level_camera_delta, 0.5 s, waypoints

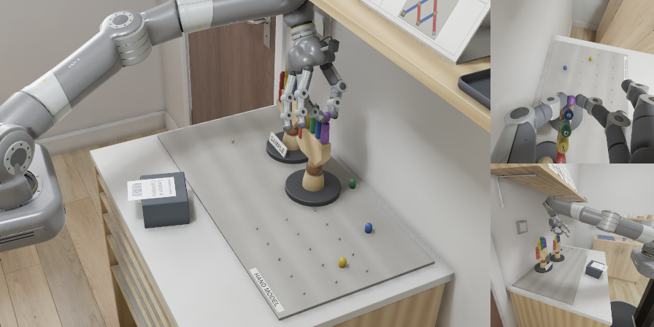R 186 863 1391, 27 82 -51, -84 -6 -53, 10, tips 0 -20 175, 30 90 178, 0 14 177, -30 91 178. Base. Camera 1127, 0 59 81, 100 0 0

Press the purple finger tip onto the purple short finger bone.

R498508499500500500490t500512495i500504498m500479490r500503499 B500500500
